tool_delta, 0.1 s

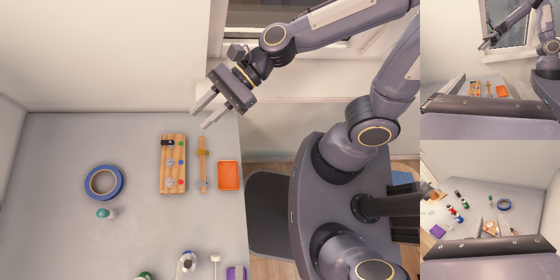R 8 474 226, -70 47 -53, -57 7 82, 32. L 31 502 -88, 8 7 99, 98 18 -9, 110. Camera 762, 6 94 34, 100 -6 0

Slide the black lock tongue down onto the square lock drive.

R469505544488487510500 L500500500500500500500
